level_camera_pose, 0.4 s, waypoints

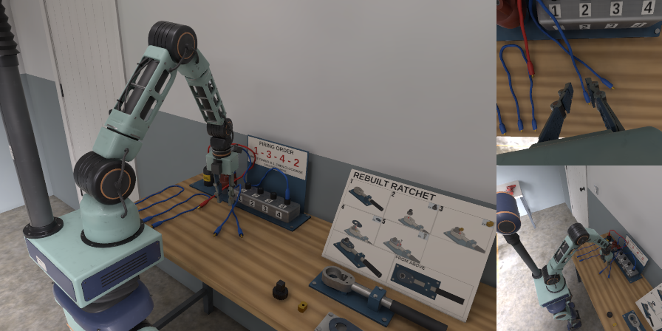R -76 628 1154, 5 99 11, 90 1 -43, 32. Base. Camera 737, 0 40 92, 100 -1 0
R481657538505599511590501457032 B500500500

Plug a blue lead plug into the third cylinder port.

R480656536498599487591497458035
